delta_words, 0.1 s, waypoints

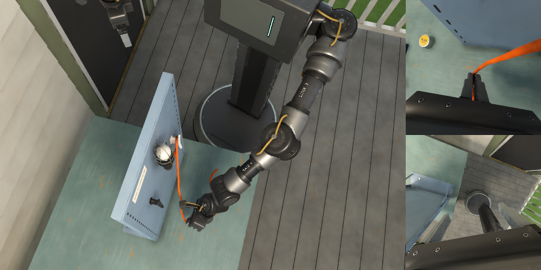R -240 878 693, 1 100 5, -27 -5 96, 110. L -45 1347 165, -43 88 -19, 27 33 90, 6. Camera 2233, 0 93 36, 100 0 0

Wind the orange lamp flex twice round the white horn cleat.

R right 1 up 1 near 1 tipaway 0 L right 1 down 2 tipaway 0 close 6
